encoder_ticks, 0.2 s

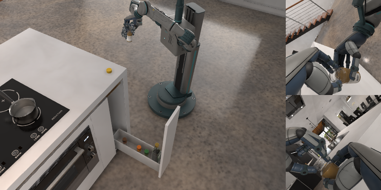R joints 113 66 85 137 10 39 -18, 494 4 1022, 27 96 -2, 96 -27 6, 35, tips 15 19 122, 22 69 123, 5 69 123, -12 69 119, -27 66 108. L joints 142 34 81 90 -35 -84 13, 490 10 1060, 29 14 -95, -41 91 1, 27, tips 15 -25 121, 24 -68 123, 6 -66 123, -9 -30 74, -17 -31 65. Torso joints 566. Camera 1124 1374 2006, -32 -59 -74, -88 48 1
3329,2800,3010,3604,2167,2494,1842,35,15,19,122,22,69,123,5,69,123,-12,69,119,-27,66,108,3660,2434,2968,3076,1654,1093,2193,27,15,-25,121,24,-68,123,6,-66,123,-9,-30,74,-17,-31,65,566

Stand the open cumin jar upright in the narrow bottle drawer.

3330,2801,3010,3604,2169,2493,1842,21,18,51,110,21,51,118,5,59,119,-11,64,118,-27,65,108,3660,2435,2968,3077,1654,1093,2194,12,16,-36,118,23,-61,122,6,-59,121,-8,-29,69,-16,-30,59,566
